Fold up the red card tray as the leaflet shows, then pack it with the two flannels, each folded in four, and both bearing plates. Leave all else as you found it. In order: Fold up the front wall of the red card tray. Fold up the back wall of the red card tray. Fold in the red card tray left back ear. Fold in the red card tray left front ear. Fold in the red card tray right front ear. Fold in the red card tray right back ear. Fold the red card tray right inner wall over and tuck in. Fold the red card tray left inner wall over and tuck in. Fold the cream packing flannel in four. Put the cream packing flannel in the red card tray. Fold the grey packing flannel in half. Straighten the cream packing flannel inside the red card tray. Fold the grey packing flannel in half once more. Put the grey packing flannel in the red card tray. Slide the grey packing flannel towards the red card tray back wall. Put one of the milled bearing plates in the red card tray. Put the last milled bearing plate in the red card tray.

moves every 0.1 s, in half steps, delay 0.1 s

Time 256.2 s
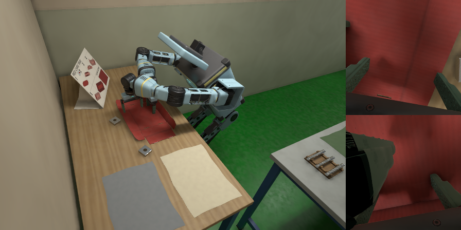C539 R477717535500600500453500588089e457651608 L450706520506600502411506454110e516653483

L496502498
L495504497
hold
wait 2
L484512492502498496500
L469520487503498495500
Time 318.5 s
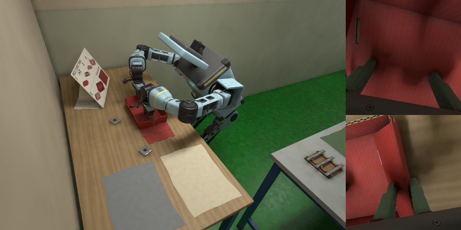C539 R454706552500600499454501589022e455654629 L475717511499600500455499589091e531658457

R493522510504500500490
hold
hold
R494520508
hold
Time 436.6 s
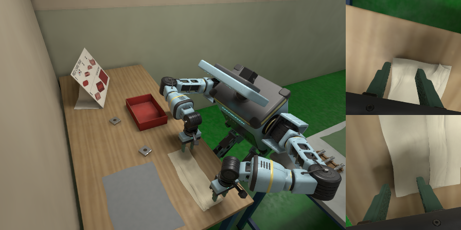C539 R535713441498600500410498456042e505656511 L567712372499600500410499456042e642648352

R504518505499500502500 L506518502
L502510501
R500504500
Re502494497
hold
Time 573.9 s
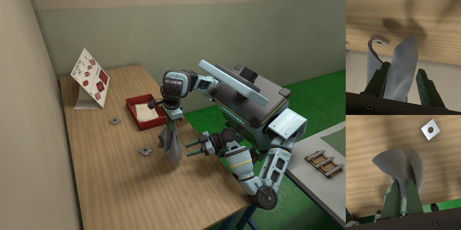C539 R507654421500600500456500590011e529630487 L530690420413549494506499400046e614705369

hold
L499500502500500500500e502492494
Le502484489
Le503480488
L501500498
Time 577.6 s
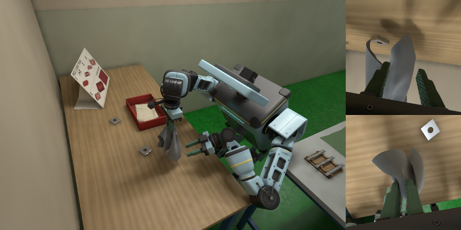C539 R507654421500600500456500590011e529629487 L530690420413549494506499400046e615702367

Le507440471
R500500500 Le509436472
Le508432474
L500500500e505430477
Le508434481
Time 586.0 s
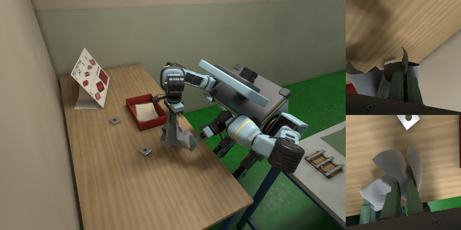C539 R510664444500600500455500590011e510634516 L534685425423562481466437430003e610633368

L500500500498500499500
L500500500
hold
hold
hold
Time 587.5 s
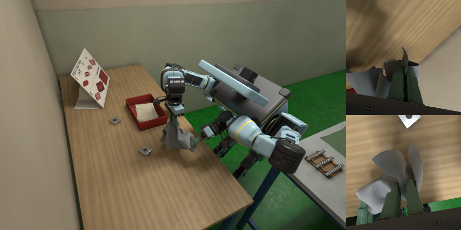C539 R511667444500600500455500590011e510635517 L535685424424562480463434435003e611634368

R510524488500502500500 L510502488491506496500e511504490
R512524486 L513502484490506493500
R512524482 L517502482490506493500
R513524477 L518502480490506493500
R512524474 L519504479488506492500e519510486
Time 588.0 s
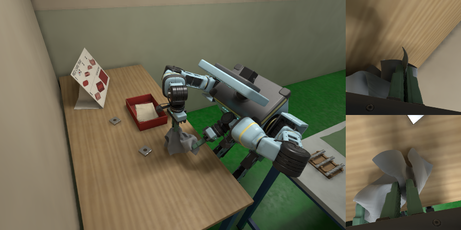C539 R515674439500600500456500590011e509637514 L539685420426564478457430443003e614634365

R513524473 L518504476489506491500e519520482
R514526471 L521506471489506491500e527520477
R514526471 L525508466488506490500e532510480
R513528473 L526514460488506490500e542502480
R513528473 L526516457489506488500
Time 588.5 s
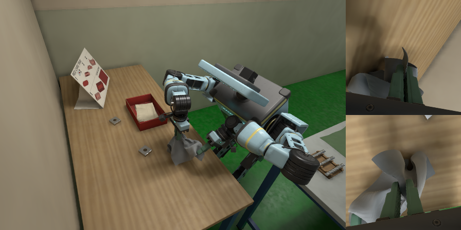C539 R518681432500600500456500590011e511640507 L545687412431567475447429454003e621638360

R514530471 L526516457490506489500
R514530471 L526518457492506490500
R513532473e510508473 L525520459492504490500
R515530474 L524524460491504492500
R514530475 L520526463493504493500
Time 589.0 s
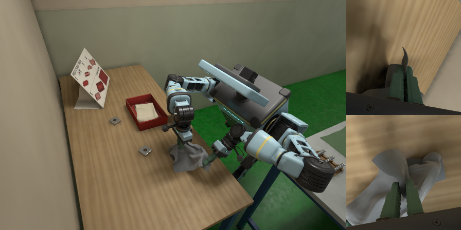C539 R522690423500600500456500590011e514644498 L552693399436572472438430464003e635642355

R515532474 L520528463496502492500
R513530473 L520526463494502494500
R512528474 L519528464496502495500e537514491
R514528475 L519528467
R513528477 L516524468499500497500
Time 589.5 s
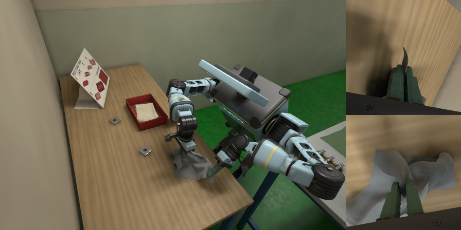C539 R525698417500600500456500590011e516648493 L557700390439574471434432468003e643646352

R513526477 L515526469501500496500
R510526478 L515524469
R512526479 L516522472501500498500
R510524481 L515522474
R509522482 L512520474501500498500
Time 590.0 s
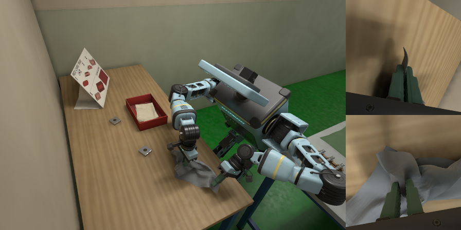C539 R529705410500600500456500590011e519653487 L561706382441575471432434467003e653652350

R507520483 L510520478
R508518484e513504484 L510518481501500498500
R507516486 L510516481
R505508492 L505510489
L502504497
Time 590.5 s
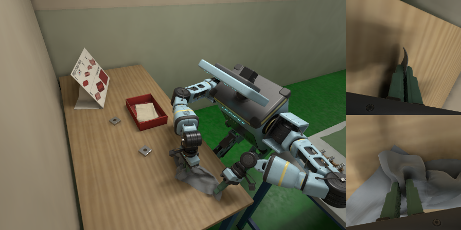C539 R531710406500600500456500590011e523655482 L564711376442576472432435467003e660656350

hold
hold
R500500500
hold
R500502500500500500533
R500506500
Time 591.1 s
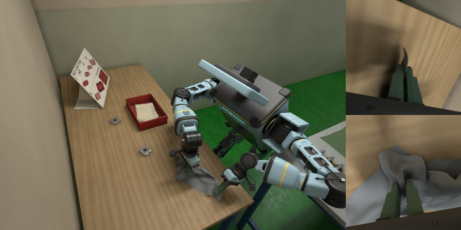C539 R531710406500600500456500590022e523655482 L564711376442576472432435467003e660656350

R500508500
R500508500
hold
hold
R500494500
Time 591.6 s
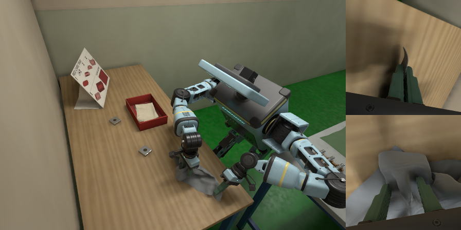C539 R531712406500600500456500590044e523656482 L564711376442576472432435467003e660656350

R500484500
R500476500
R499470502
R499466502500498500503
R498464503
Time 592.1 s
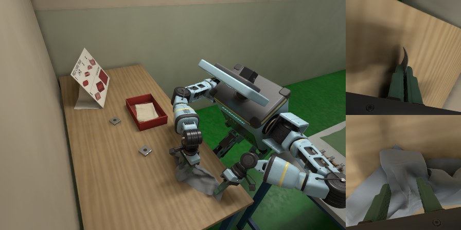C539 R530705406500600500456500590047e523653482 L564711376442576472432435467003e660656350

R497462508501498498500
R495460516501494498500
R489460524500490500500e487474523
R485462533500486500500e482470531
R481464540500484500500e477478535
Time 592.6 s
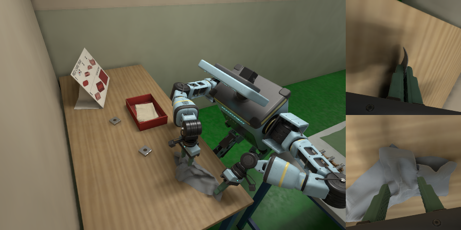C539 R529695410500600500451500587047e522649485 L564711376442576472432435466003e660657350

R477466542500482500500
R472472539500480500500
R470476535500482500500
R471480533500484500500
R471482533502484501500
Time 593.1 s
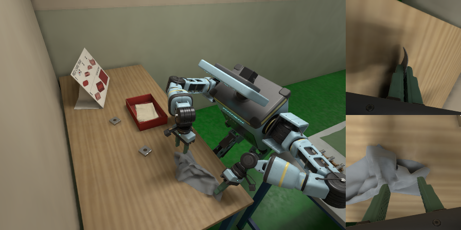C539 R522687421500600499437501577047e515644496 L564711376442576472432435467003e660656350

R471484533502484501500
R472488532501484498500
R473490530501486498500e487494530
R477494528500488500500
R480494523500488500500
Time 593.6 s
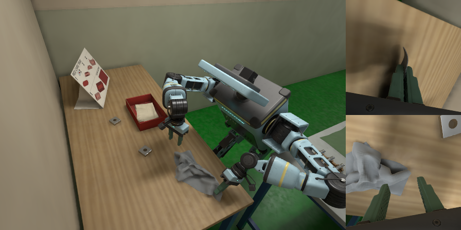C539 R514683431500600500425500566047e510643506 L564711376442576472432435467003e660657350

R482496520500490500500
R488498514500494500500
hold
hold
hold
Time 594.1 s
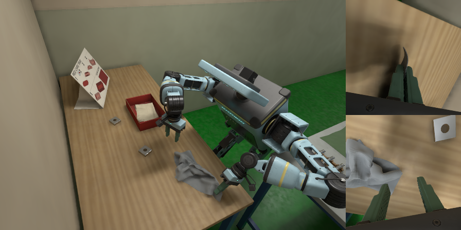C539 R511683434500600500422501562047e509644509 L564711376442576472432435467003e660657350

hold
R503500502500492500500
R507502504500486500500
R508504505500482500500
R513506506502478501500
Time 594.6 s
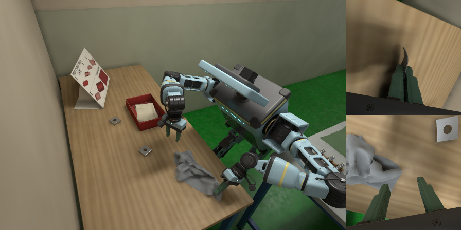C539 R513683435500600500417500555047e509644509 L564711376442576472432435467003e660657350

R516508508502474501500
R519510508500470500500
R521514509500468500500
R522516510500466500500e496506507
R525518509500464500500e497504505
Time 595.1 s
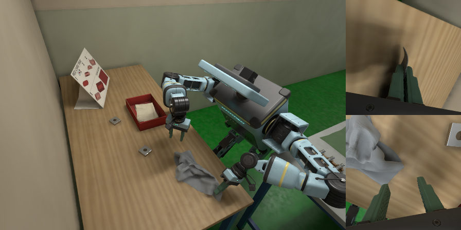C539 R517686437500600500405499532047e508646510 L564711376442576472432435467003e660657350

R528520509500462500500e496508507
R529524510500462500500
R531526511501462498500
R532530509501464498500
R533532508500466500497
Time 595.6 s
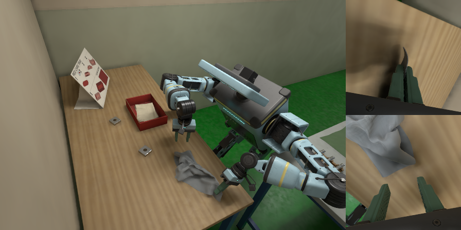C539 R525692439500600500400500497047e506649512 L564711376442576472432435467003e660656350

R532534506500468500497
R532534506500470500500
R530532505500472500500
R526530505500476500500
R521526504501480498500
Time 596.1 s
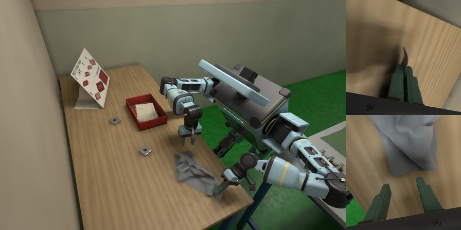C539 R534701441499600500405499468044e506654511 L564711376442576472432435467003e660656350

R518520502501484498500e501508496
R511510502500490500500e500498500
R504504501
hold
hold
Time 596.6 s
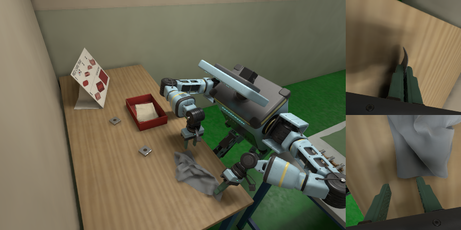C539 R537705441499600500409500459044e506656510 L564711376442576472432435467003e660657350

R502504494498502499500
R505508489498506499497
R505514484500506500500
R507518483500506500496
R504522486500506500500
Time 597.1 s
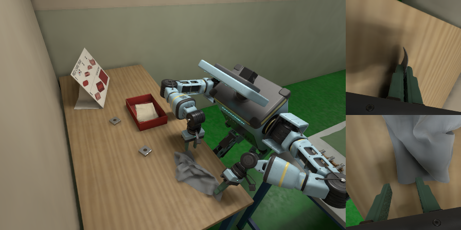C539 R538708438500600500407500463039e507658507 L564711376442576472432435466003e660657350

R504524491500506500500
R503524492
R502524494498502499500
R499520497
R500516500500502500500
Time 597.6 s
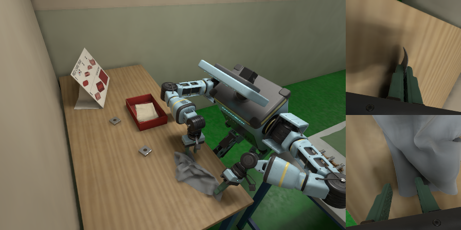C539 R539714436500600499406500466039e507661506 L564711376442576472432435467003e660657350

R500510500
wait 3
R500500500
R500502500
R500504500
R500506500
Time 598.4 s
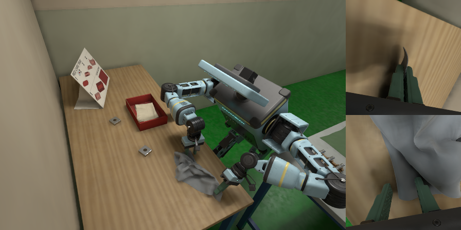C539 R539716436500600500406500466039e507662506 L564711376442576472432435467003e660657350

R500506500
R500506500
R500506500
R500506500
R500508500
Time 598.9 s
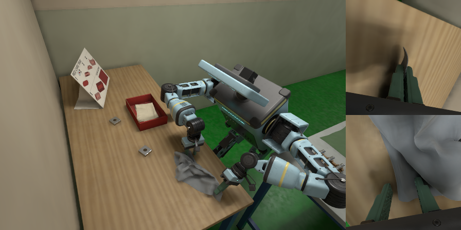C539 R539717436500600499406500466039e507663505 L564711376442576472432435467003e660657350

R500506500
R500506500501500498491
hold
hold
R502506501500500500497
hold
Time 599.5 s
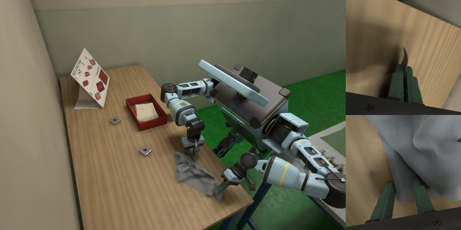C539 R538717436500600499406500466030e507663505 L564711376442576472432435467003e660657350

hold
R502506501501498498490
R502506501501498498490
hold
hold
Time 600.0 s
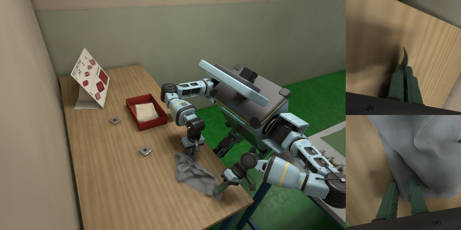C539 R539717436500600499406499466019e507663505 L564711376442576472432435467003e660657350

R500504500501500498491
R500506500501500498491
R499506502
hold
R499506502500500500495
hold
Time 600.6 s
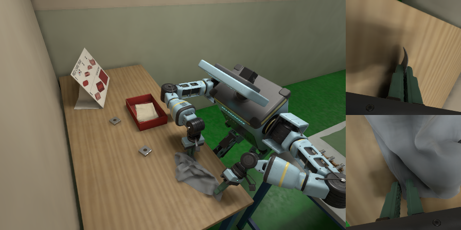C539 R539717436500600499406500466011e507663505 L564711376442576472432435467003e660657350

R502506501500502500504
hold
R499506502503500499495
hold
hold
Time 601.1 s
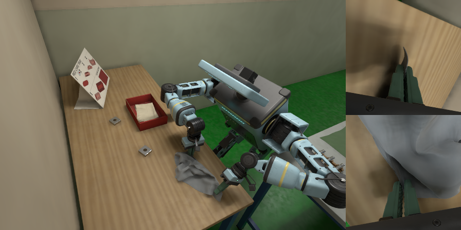C539 R539717436500600499406500466002e507663505 L564711376442576472432435467003e660657350

R500506500500500500500
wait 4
R499498502 L498494499501500496500
R498488503500498500500 L498488499502500494500
R498480503 L497482498503500492500e491476503
R496474502 L498480496504500491500e491478503
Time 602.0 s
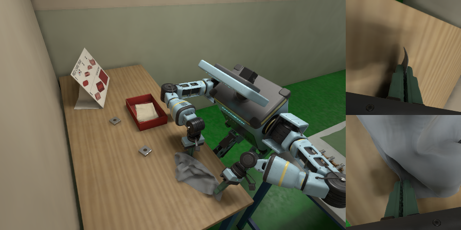C539 R538716436500600499406500465002e507662506 L564709376444578472430438466003e659654350

R493470503500498500500 L498478496502498489500e486480503
R492468504 L498476496503498488500
R492466504503498499500 L495472497503500488500
R491462503503498499500 L493470496504500486500e480492501
R489460502502496501500 L494470494504498486500
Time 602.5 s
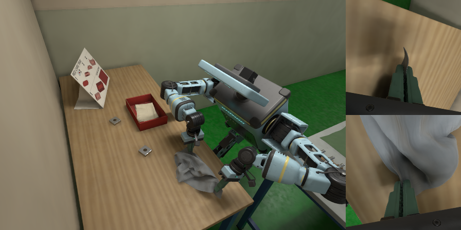C539 R537707437501600500407501464002e507657507 L562702375453584475424446464003e655649351

R488458504 L494468491505498484500
R485458505502498501500 L492464490504498483500e473482504
R483456503502498501500 L491462492504498483500e470492502
R479456503502496501500 L490462489504498483500
R476456503 L490462486502498482500
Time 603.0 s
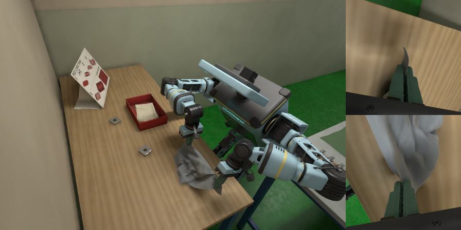C539 R534696437501600499408500462002e507653508 L560694374465591478418459461003e649646351

R474456502502498501500 L487460484502498482500
R472456503503498502500 L487460484503498481500
R472458499502496501500e507470500 L484462487505498482500
R472460496e509460504 L484464487504498483500
R472462496502498501500e511458505 L484464487504498483500
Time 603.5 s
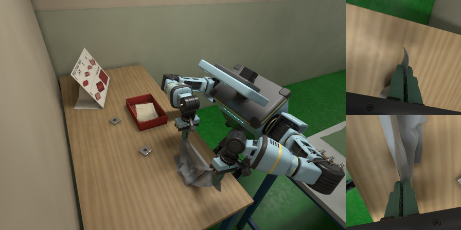C539 R527684437500600500409500458002e508647509 L557683371481596482413475458003e639640354

R473464497502498501500e510470499 L484466487503498485500
R473468497e508482496 L483470486503498485500
R472472496502498501500e508484496 L484472485503500485500
R472474496e507488493 L483474482502500487500
R473476497e507490493 L485478483500498488500
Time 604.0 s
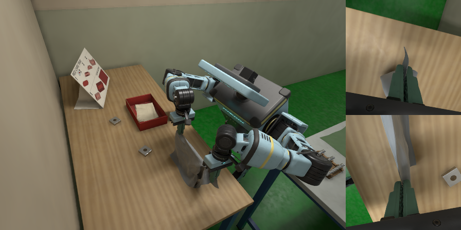C539 R520674435501600499410500457002e511639509 L552674369495599486410489457003e628635359

R473480497 L485480483500498488500e468484520
R475484498 L487482484500498488500e471480522
R478486500 L488484485501498491500
R481490500503500502500 L493490486500498493500
R487496501 L497494486
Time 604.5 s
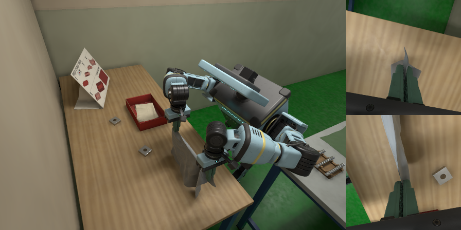C539 R514668433501600499410500456002e513637506 L547668366505599488410500457003e618631365

R492500504
hold
R496502507502500501500
hold
hold
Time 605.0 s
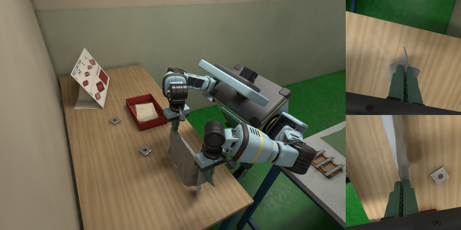C539 R514667433501600498410500456002e513637506 L546667366506599488410501457003e618631365

hold
hold
hold
hold
hold
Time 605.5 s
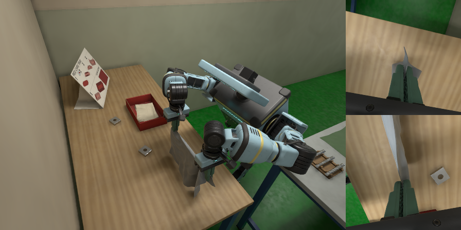C539 R514667433501600498410500456002e513637506 L546667366506599488410501457003e618631365

hold
hold
hold
hold
hold
